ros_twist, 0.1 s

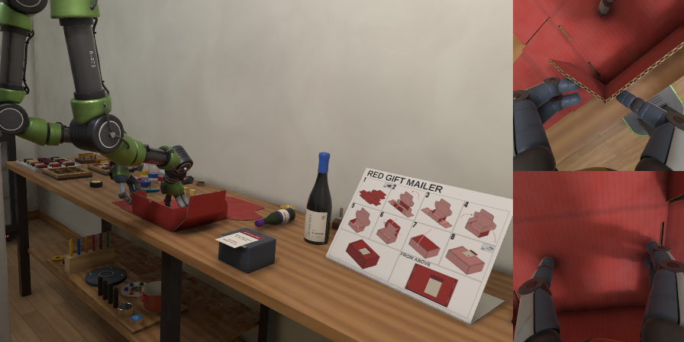R 496 -27 17, 25 -1 -97, 6 -100 2, 126, tips 0 -76 145, 12 74 146, -12 76 146. L 393 125 49, 36 -11 -92, -64 -75 -16, 45, tips 0 32 129, 12 -31 130, -12 -31 131. Base. Camera -256 -1222 463, 67 72 -19, 74 -67 7

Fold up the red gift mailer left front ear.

right_twist: {linear: {x: 0.000, y: 0.000, z: 0.000}, angular: {x: 0.00, y: 0.00, z: 0.00}}
right_gripper: {position: 0.119}
right_thumb: {thumb_x: 0.000, thumb_y: 0.000, thumb_z: 0.000}
right_index: {index_x: 0.000, index_y: 0.000, index_z: 0.000}
right_middle: {middle_x: 0.000, middle_y: -0.010, middle_z: 0.001}
left_twist: {linear: {x: 0.012, y: -0.113, z: 0.005}, angular: {x: -0.12, y: 0.00, z: 0.27}}
left_gripper: {position: 0.046}
left_thumb: {thumb_x: 0.000, thumb_y: 0.000, thumb_z: 0.000}
left_index: {index_x: 0.000, index_y: 0.000, index_z: 0.000}
left_middle: {middle_x: 0.000, middle_y: 0.000, middle_z: 0.000}
cmd_vel: {linear: {x: 0.000, y: 0.000}, angular: {z: 0.00}}
